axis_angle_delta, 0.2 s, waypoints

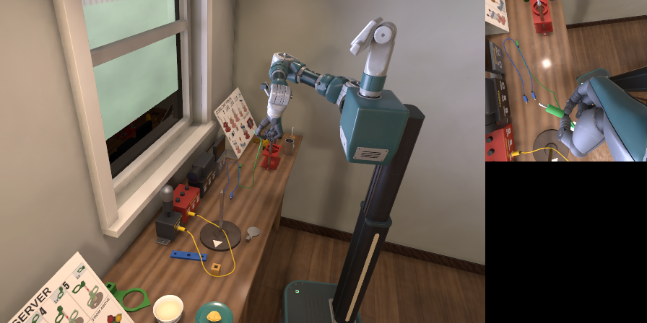R 410 -86 365, 59 14 -79, -61 -57 -55, 0, tips 17 37 106, 19 54 107, 6 44 66, -10 42 58, -22 41 53. Base. Camera 410 1136 1006, 4 -85 -52, -99 -8 6

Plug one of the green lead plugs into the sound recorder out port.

position: -0.2 4.9 2.6; rotation: 0.07 -0.96 0.27 5.8; gripper: 0.0; thumb: 0.1 0.3 -0.2; index: 0.1 -0.2 -0.1; middle: 0.0 0.0 0.1; ring: 0.0 0.0 0.1; little: 0.1 0.0 0.1
base: 0.0 0.0 0.0
